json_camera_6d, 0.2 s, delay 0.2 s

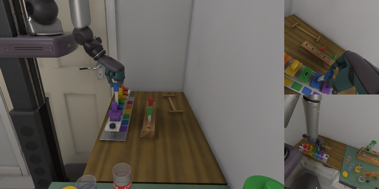R -114 -44 786, -1 89 45, 100 4 -5, 8, tips 15 30 124, 15 62 125, 6 45 62, -10 42 56, -22 41 51. Camera 493, 1 -91 -42
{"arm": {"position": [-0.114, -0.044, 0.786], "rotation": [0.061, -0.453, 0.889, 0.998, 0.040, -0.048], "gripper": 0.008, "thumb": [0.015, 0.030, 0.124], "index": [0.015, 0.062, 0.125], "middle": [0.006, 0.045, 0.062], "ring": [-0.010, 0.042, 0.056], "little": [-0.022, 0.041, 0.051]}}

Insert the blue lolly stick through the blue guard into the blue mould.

{"arm": {"position": [-0.114, -0.029, 0.794], "rotation": [0.061, -0.453, 0.889, 0.998, 0.040, -0.048], "gripper": 0.000, "thumb": [0.016, 0.045, 0.119], "index": [0.017, 0.048, 0.121], "middle": [0.006, 0.045, 0.062], "ring": [-0.010, 0.042, 0.057], "little": [-0.021, 0.041, 0.051]}}
